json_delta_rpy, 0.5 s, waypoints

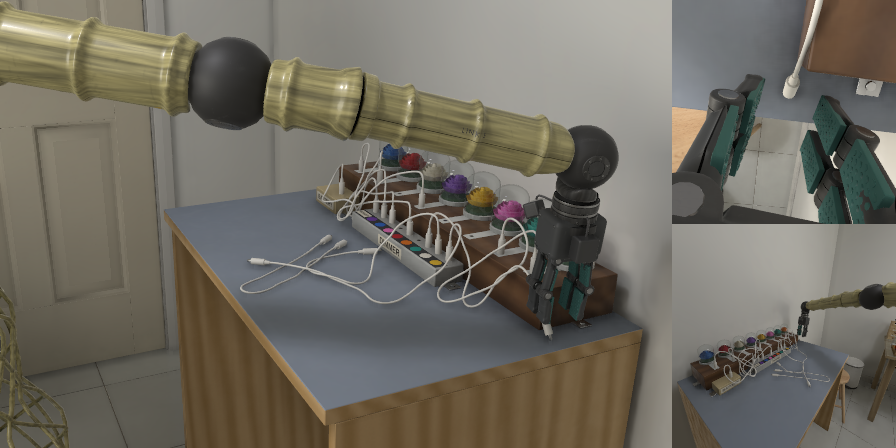R 1022 -447 67, -1 10 -100, 100 6 0, 41. Base. Camera 457 -1413 591, 22 91 -35, 97 -23 1

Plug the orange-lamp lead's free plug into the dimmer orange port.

{"arm": {"position": {"x": -0.2, "y": 2.7, "z": -30.3}, "rotation": {"roll": -2.7, "pitch": -0.5, "yaw": -4.3}, "grip": 0.26}}
